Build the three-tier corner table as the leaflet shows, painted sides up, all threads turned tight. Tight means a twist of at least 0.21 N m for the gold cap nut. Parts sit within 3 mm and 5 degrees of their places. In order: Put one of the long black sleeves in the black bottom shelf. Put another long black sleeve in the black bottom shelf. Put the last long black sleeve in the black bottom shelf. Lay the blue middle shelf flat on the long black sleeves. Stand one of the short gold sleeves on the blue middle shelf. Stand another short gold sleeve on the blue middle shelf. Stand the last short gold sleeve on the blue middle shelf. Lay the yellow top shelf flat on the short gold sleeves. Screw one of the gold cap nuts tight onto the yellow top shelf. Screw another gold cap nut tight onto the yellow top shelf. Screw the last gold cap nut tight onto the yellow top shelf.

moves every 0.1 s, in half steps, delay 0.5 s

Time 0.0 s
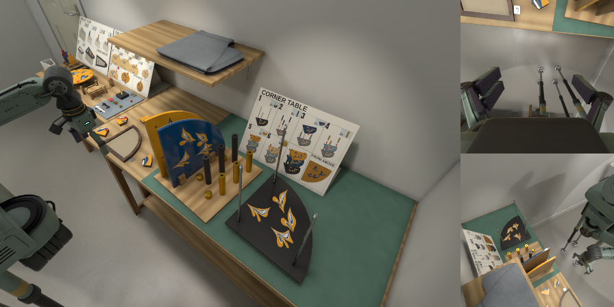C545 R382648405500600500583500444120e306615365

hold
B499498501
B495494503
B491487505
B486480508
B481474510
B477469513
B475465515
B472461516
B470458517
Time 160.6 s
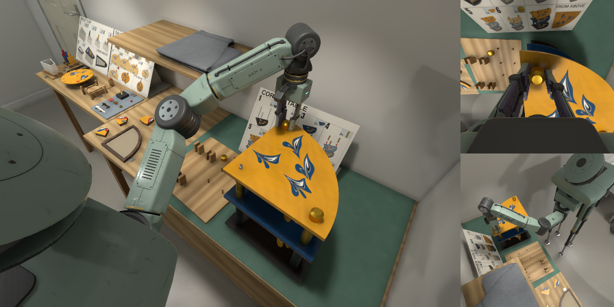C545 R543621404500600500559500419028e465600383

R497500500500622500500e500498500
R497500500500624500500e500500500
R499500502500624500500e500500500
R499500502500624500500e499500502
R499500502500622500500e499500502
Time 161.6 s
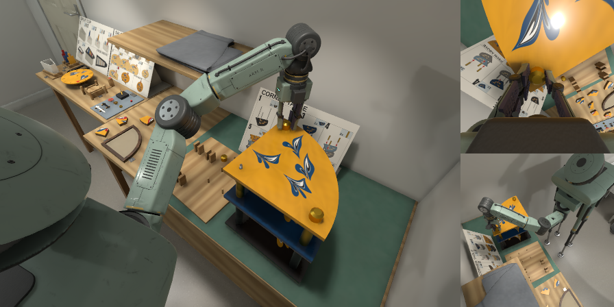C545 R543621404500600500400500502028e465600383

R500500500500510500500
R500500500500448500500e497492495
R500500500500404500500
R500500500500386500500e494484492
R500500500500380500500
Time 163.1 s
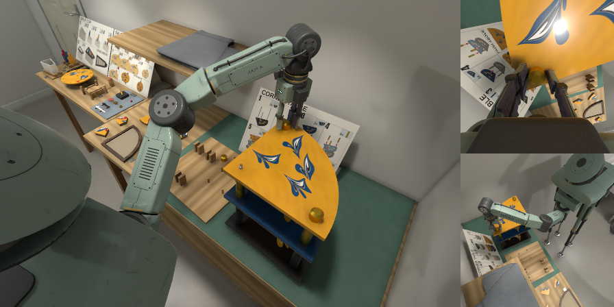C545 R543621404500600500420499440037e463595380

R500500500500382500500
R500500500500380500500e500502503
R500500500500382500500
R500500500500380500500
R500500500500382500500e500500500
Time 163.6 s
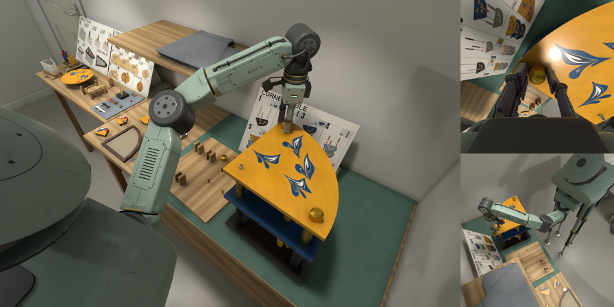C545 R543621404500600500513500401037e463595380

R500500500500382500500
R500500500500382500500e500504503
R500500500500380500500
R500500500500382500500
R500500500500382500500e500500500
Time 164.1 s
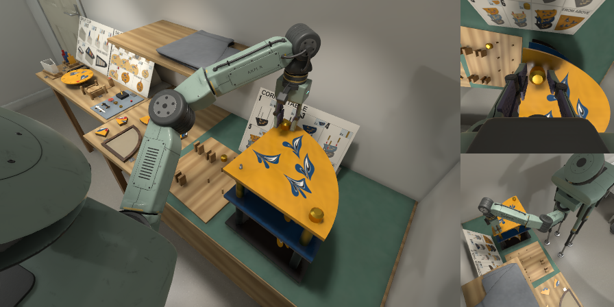C545 R543621404500600500593500464037e463594380

R500500500500382500500
R500500500500386500500
R500500500500410500500
R498500499500438500463
R500500500500466500500
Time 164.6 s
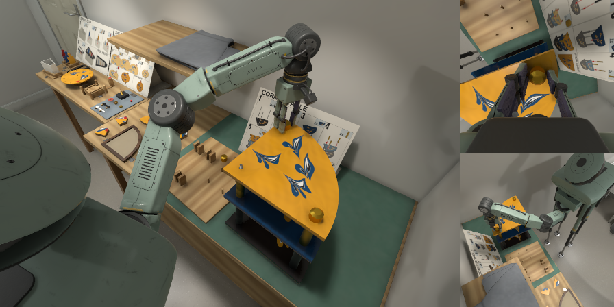C545 R543621404500600500578500563037e462594380

hold
hold
hold
hold
hold
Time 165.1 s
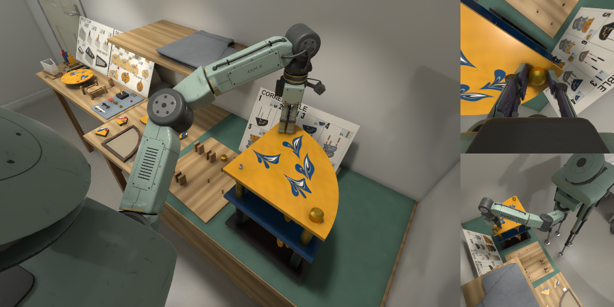C545 R542621404500600500509500600037e462593379

hold
hold
hold
hold
hold
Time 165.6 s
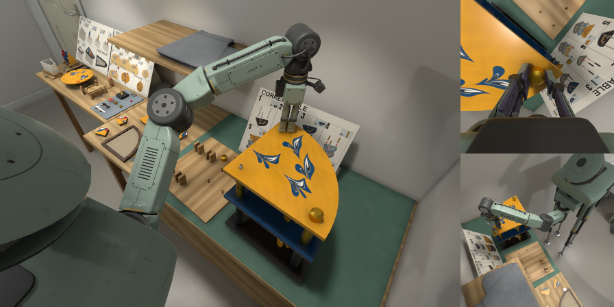C545 R543621404500600500507500600028e462593379

R498500499500548500500
R498500499500598500500
R498500499499626502500e507520511
R498500499499626502500
R498500499499626502500e506518508
R498500499499624502500
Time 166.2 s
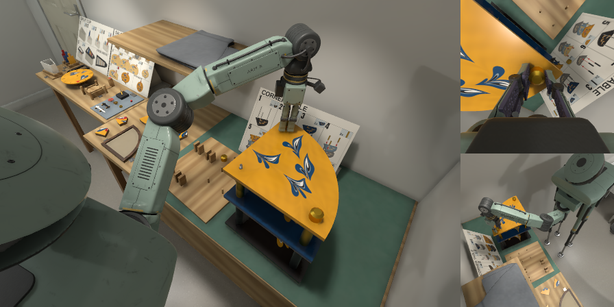C545 R543621404500600500509500600028e462593379

R498500499499624502500e506516508
R498500499499624502500
R498500499499626502500e505510504
R497500500499626502500e503504500
R497500500499626502500e501500498
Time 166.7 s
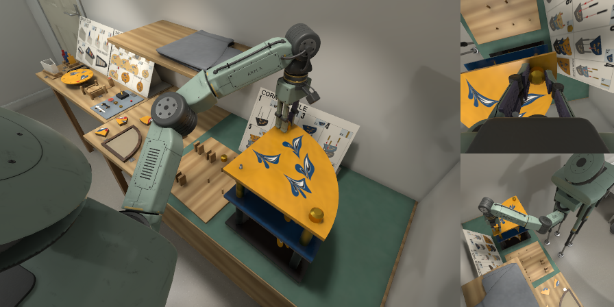C545 R543621404500600500592499538028e464599382

R497500500502624501500e501500498
R497500500502626501500e500500500
R497500500502624501500e500500500
R497500500502624501500e500498500
R497500500502626501500e501498498
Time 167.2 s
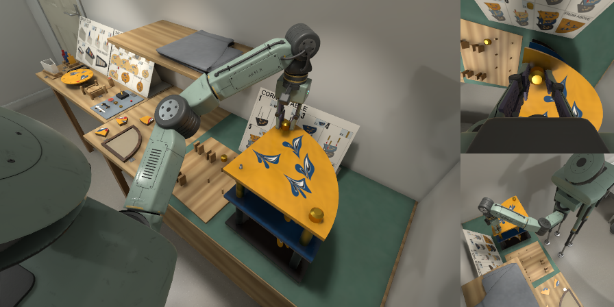C545 R543621404500600500576499435028e465601383

R497500500500626500500e498498499
R499500502500624500500e498498499
R499500502500622500500e500500500
R499500502500622500500e500500500
R499500502500624500500e497500500
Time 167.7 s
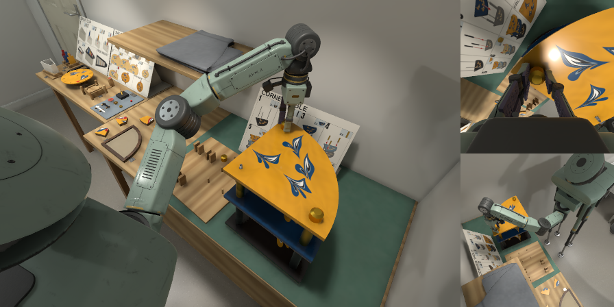C545 R543621404500600499475499403028e465601383

R499500502500626500500e497500500
R500500500500626500500e497502500
R500500500500624500500e497502500
R500500500498624499500e497500500
R500500500498616499510e497500500
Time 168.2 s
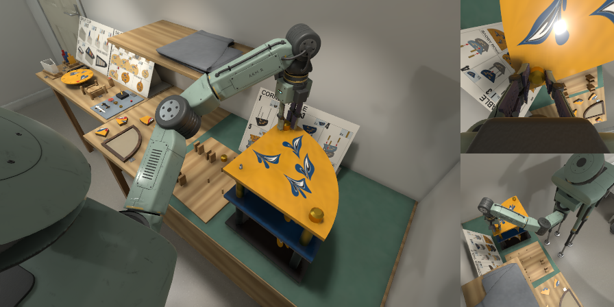C545 R543621404499600500402499479028e465601383

R500500500498568499509
R500500500498508499500
R500500500500446500500
R500500500500402500500e495486493
R500500500500384500500
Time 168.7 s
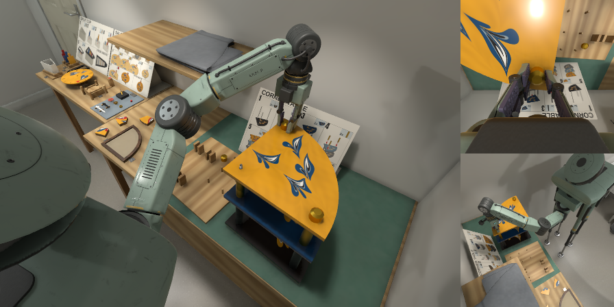C545 R543622404499600500438499579028e465600383

R500500500500378500500e493480489
R500500500500378500500
R500500500500376500500e493480489
R500498500500380500500
R500500500500378500500
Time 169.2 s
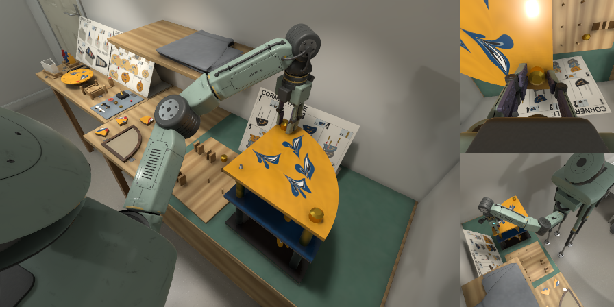C545 R543622404499600500419500559037e464599382

R500500500500378500500
R500500500500380500500e498498499
R500500500500378500500e500506503
R500500500500378500500
R500500500502380501500e502502501
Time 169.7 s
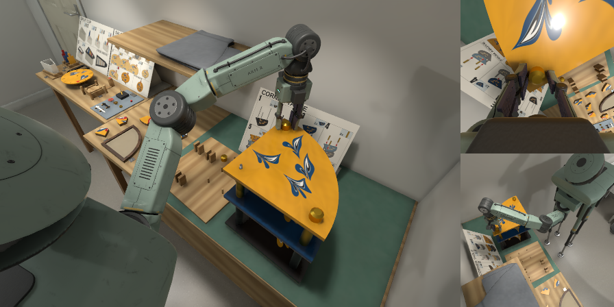C545 R543621404500600500410499457037e463595380

R500500500502378501500
R500500500500378500500
R499500502500378500500e499502502
R499500502500378500500
R500502500500386500500e500506503
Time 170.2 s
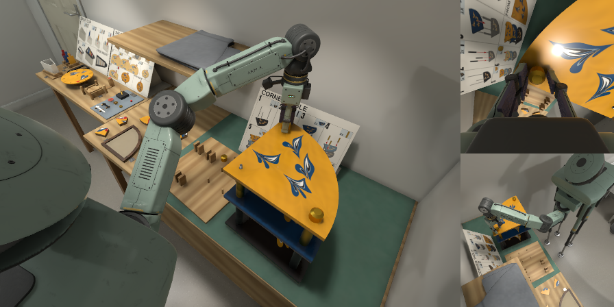C545 R543622404500600500496500400037e463595380

R500500500500408500500
R500500500500438500463
R500498500500468500500
hold
R498500499500498500500
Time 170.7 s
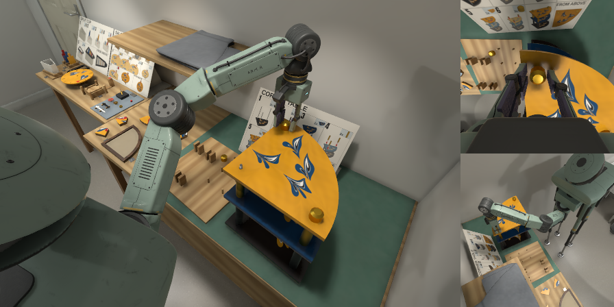C545 R543622404499600500586500450037e463595380

hold
hold
hold
hold
R497500500500546500500
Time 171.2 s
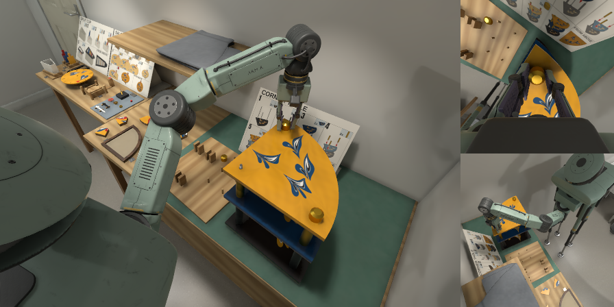C545 R543622404500600500599500486028e463595380

R497500500500590500500
R497500500499612502500e508518509
R497500500500612500500
R497500500502614501500e505514507
R497500500502614501500
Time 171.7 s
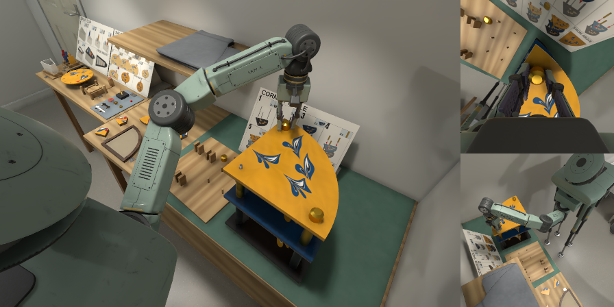C545 R543622404500600500597500476028e463595381

R499500502502614501500e506512505
R499500502502612501500e503506503
R499500502502614501500e503500500
R499500502500614500500e501500498
R499500502500614500500e501498498
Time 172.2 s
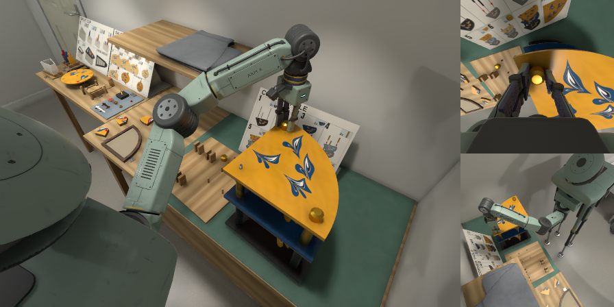C545 R543622404500600499533499406028e464600383

R499500502500614500500e500498500
R500500500500614500500e500500500
R500500500501610498500e499500502
R500500500500596500500
R500500500500578500500e497500500
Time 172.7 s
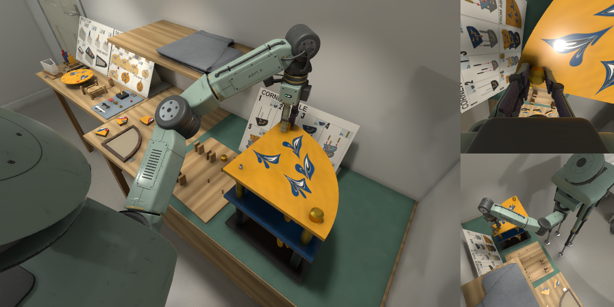C545 R543622404500600499438499421028e465601383

R500500500501572498500
R498500499501568498500e493496499
R498500499500544497500
hold
hold
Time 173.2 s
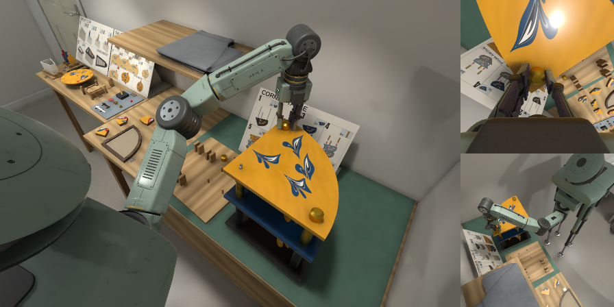C545 R543622404499600500400499497028e465601383

hold
R500500500500500500500
hold
hold
hold
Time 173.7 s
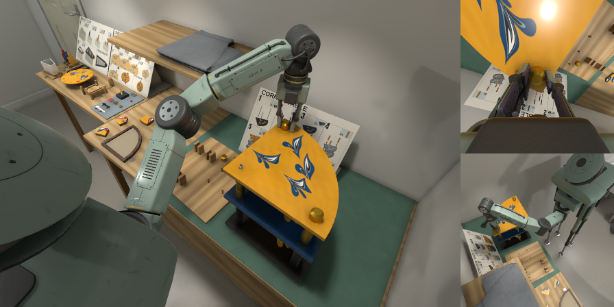C545 R543622404500600500404500528027e465601383

R498500499500500500514
hold
hold
hold
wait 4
R497478503501496498500
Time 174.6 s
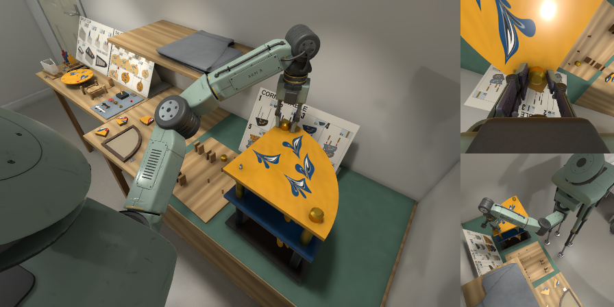C545 R543622404500600500404500528041e464601383

R492456506502486494500e492472485
R476452525508462481500e450468494
R460466547515438470500e408480506
R441498568514418465500e379500515
R433528575510406467500e381530525
R429562571504402474500
R431584562499404483500
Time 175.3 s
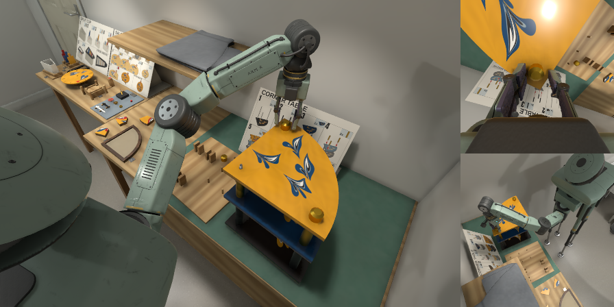C545 R542616405503600502402503521042e461597382

R431604556497404492500
R436610548495408496500e452524504
R439614540496412499500e466520503
R436618538497410500500e474526506
R440614533497410500500e482528508
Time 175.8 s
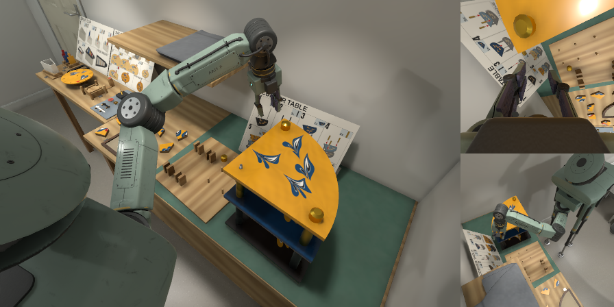C545 R526622422520596521418528450042e434603387

R440618527497404497500e484532510
R439616519497404492500e477538509
R441608510496414489500e471542507
R449590504494440492500e470538504
R466562500493472496500
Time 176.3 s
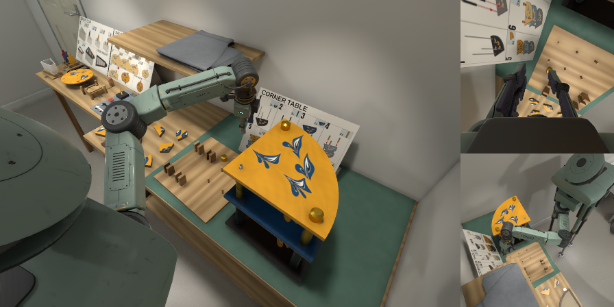C545 R510651434501596528481528406042e425610389

R484530497
R494510498497498500500
hold
R500500500
R500504503501502498500
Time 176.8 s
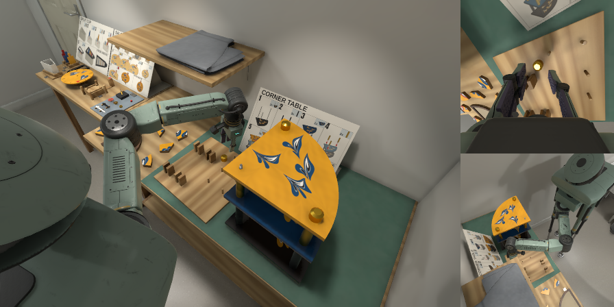C545 R496678438490597520548522415042e418619390

R501522511499514492500
R501544517496520486500
R493560518480506486500
R484562515468488491500e507546511
R485556508473486495500
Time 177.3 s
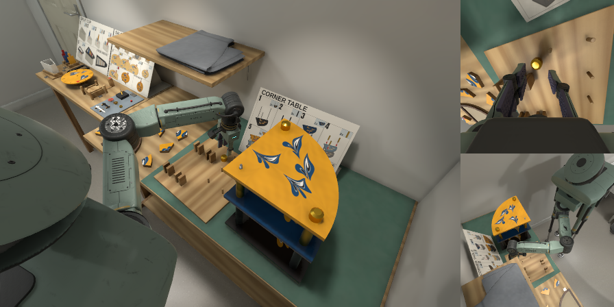C545 R494681437490598518549521415042e417621390

R492546503487492497500
R498526499
hold
hold
hold
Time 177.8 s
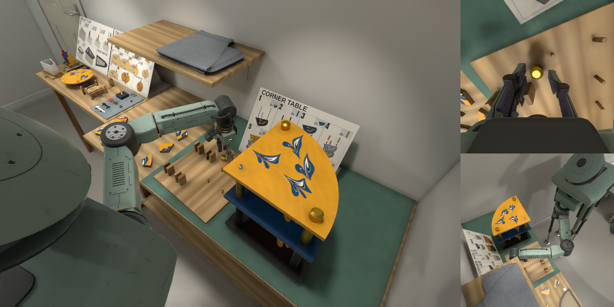C545 R492693441499600503549503413042e416632392

R500500500500500500460
R500500500500500500460
R500500500500500500460
R500500500500500500462
hold
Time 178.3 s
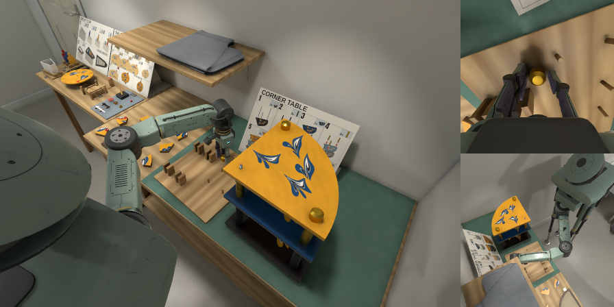C545 R492698441500600500550500413042e415634393

hold
hold
hold
hold
hold
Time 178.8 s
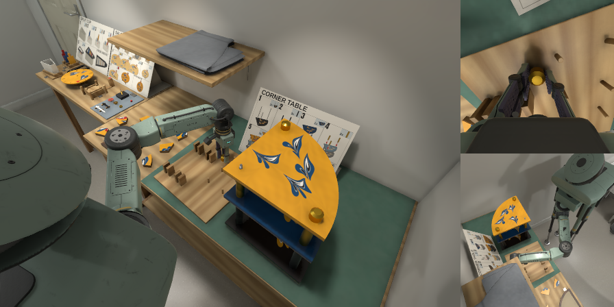C545 R492698441500600500550500413028e415634393

R503482500503494500500
R508460497506486500500
R523436485516466500500
R536424473523448501500e508436491
R542408457525436498500e509424487
R536396446522436493500e506424481
R526390438513440488500e494432476
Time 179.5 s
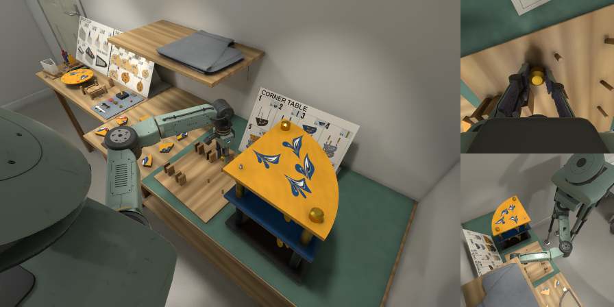C545 R492696441500600501552501415027e415632392

R518390433503448484500e492456482
R509392431495454485500e492476488
R504390427492454485500
R501394425488456487500
R501396422485456487500
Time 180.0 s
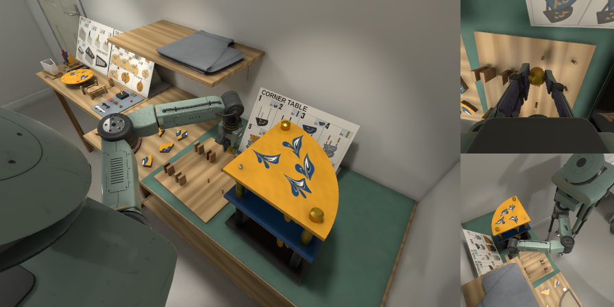C545 R501673431498598520586512451027e416614388

R499398418484454489500e496446470
R498402414482452490500e501458477
R500408405481448492500e506466484
R505416399481442494500e510464482
R509428392483432498500e520462483
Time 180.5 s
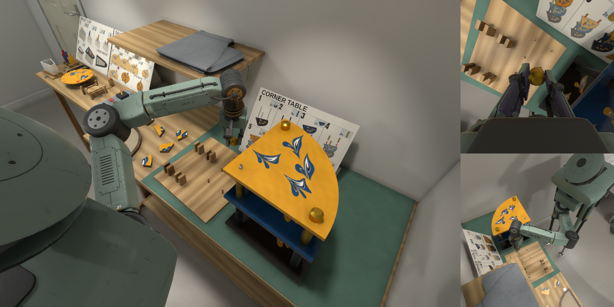C545 R502645412504599516599498490027e414605383

R512442384486426501500e530470489
R515462384488420505500e538476496
R516484398491424508500e536476494
R514504425493442508500e528484498
R511516454496462505500e517494502
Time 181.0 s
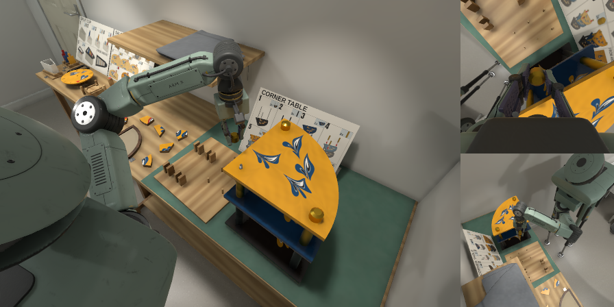C545 R502621388506600505593492537027e416594378

R504514480496482502500e506502502
R502506494497492500500e502504501
R500500500
hold
hold
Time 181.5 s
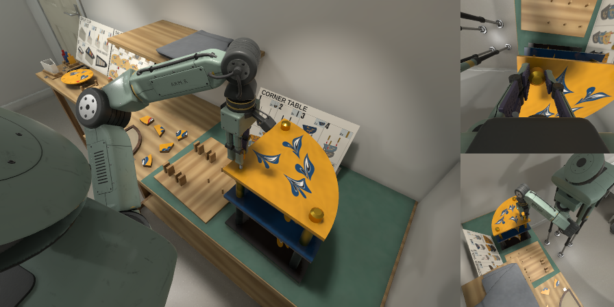C545 R506616363500600501555499584027e423589376

R499504502
R500508503
R500510503
R500510500
R500508500
R500508500
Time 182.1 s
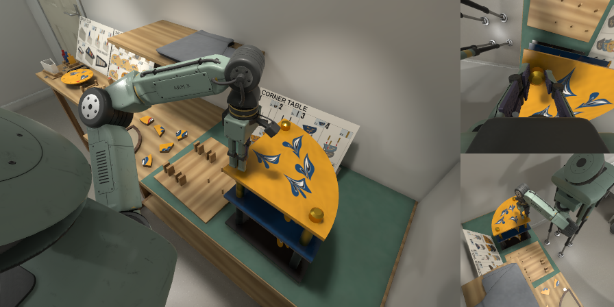C545 R506617362500600500550501587027e424589376

R500510500
R500508500
R500504500
hold
hold
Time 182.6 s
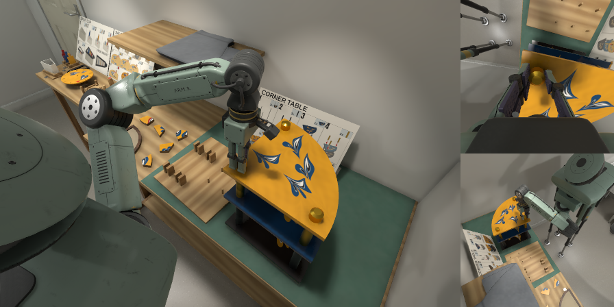C545 R506620362500600500550501587027e423590377

R500500500500550500500
R500500500500600500500
R500500500497624500500
R500500500497624500500e534550537
R498500499497626500500e517524517
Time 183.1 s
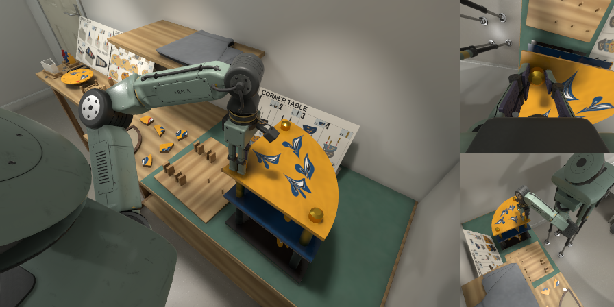C545 R506621362500600500550500587028e423591377

R498500499500624500500e505506504
R498500499500624500500e502502501
R498500499500626500500e500500500
R498500499500626500500e500500500
R498500499500628500500e500500500
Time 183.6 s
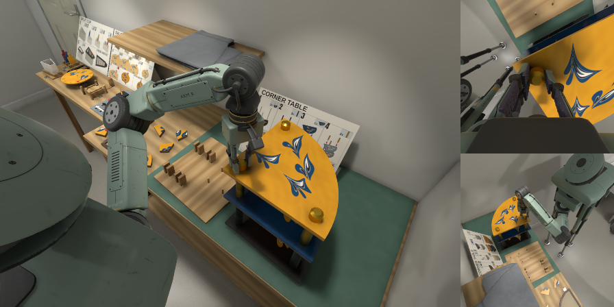C545 R506621362501600500599499516028e430603387

R498500499500624500500e498498499
R498502499500624500500e498498499
R497502500500624500500e497498497
R497502500500624500500e496498499
R497502500500626500500e496498499
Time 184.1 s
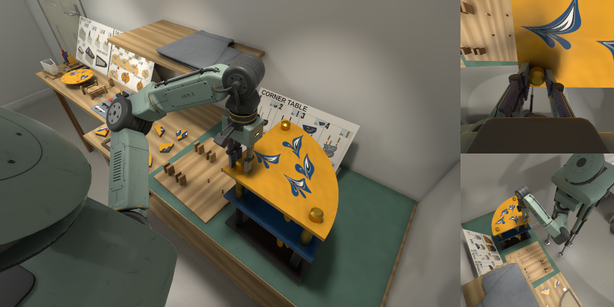C545 R506621362501600499558499418028e431604387

R497502500498624499500e497500500
R497502500498626499500e498500499
R497502500498624499500e496500499
R497502500500624500500e497498497
R499502502500626500500e497500500
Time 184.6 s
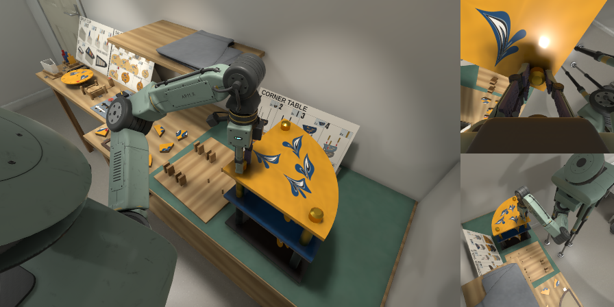C545 R506621362500600499453499412028e431603387

R499502502498626499500e497500500
R499502502498626499500e497500500
R499502502498624499500e497502500
R499502502498622499500e497502500
R499502502498624499500e497502500
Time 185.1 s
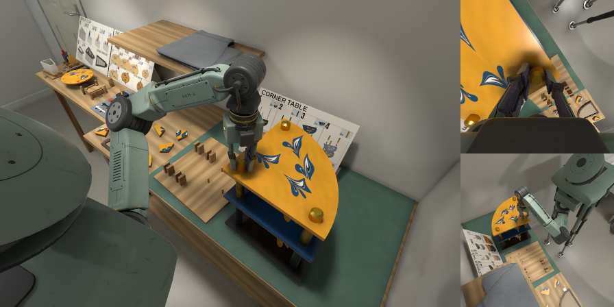C545 R506621362499600499400499503028e431603387

R500502500498614499510e496504502
R500500500498568499509e494498498
R498500499498510499500
R498496499498446499500e475466476
R501494498500404500500e466444460
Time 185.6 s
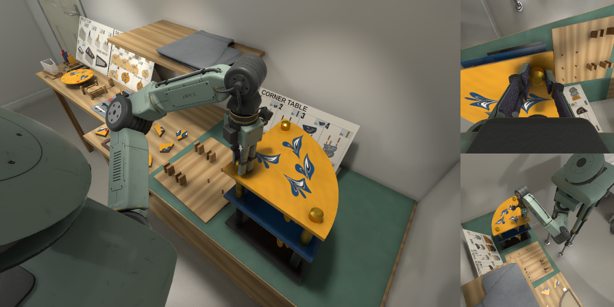C545 R506621362499600500460499591027e431602386

R502496501500384500500e473454467
R500498500500382500500e489484488
R500500500500380500500e497500500
R500500500500380500500e500504503
R500500500500380500500e500502500
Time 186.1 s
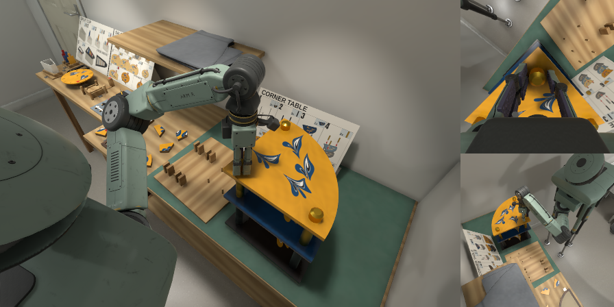C545 R506621362499600500474500597037e426596382

R500500500500380500500e500504503
R500500500500382500500e502502501
R500500500500384500500e500500500
R500500500499382502500e495496496
R500500500499382502500e500500500
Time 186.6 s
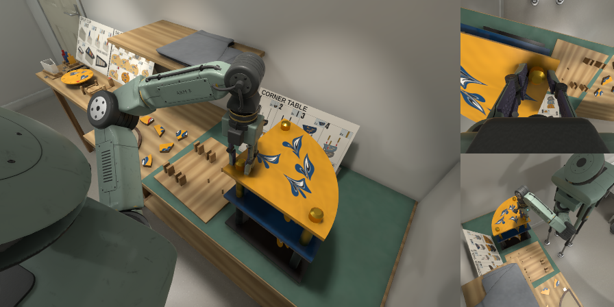C545 R506621362499600499403500525037e425594381

R500500500502378501500e502502501
R500500500502380501500e498498499
R500500500500380500500e499502502
R500500500500382500500e499502502
R500502500500382500500e498498499
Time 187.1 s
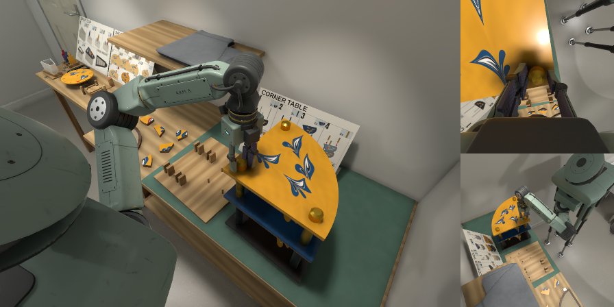C545 R506621362500600499431499428037e425594380

R500500500499382502500e500500500
R500500500500380500500e500502500
R500500500500380500500e498500499
R500500500500380500500e498496496
R500498500500382500500e500498500
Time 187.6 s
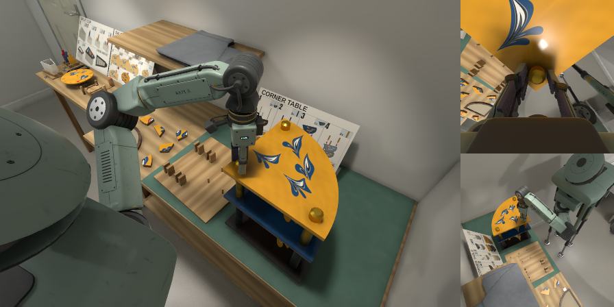C545 R506621362500600500530499404037e424594380

R500500500500382500500e503502503
R500500500499384502500e502502501
R500500500499382502500e497492492
R500500500502386501500e490480484
R500500500502408501500
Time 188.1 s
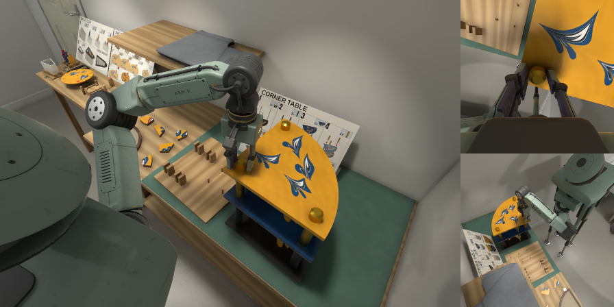C545 R506621362500600500598500481037e424594380

R500500500500438500463e489480482
R500500500500468500500
R500500500500490500500
hold
R498500499
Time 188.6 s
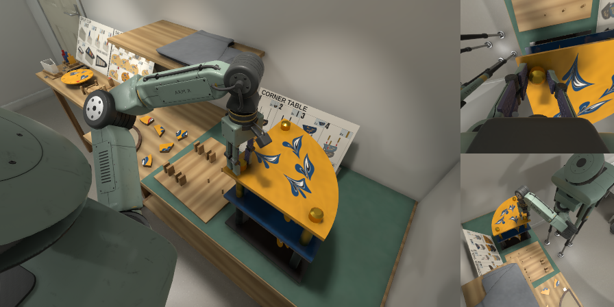C545 R506621362500600500568500573037e423590377

hold
hold
hold
R498500499500550500500
R498500499498598499500
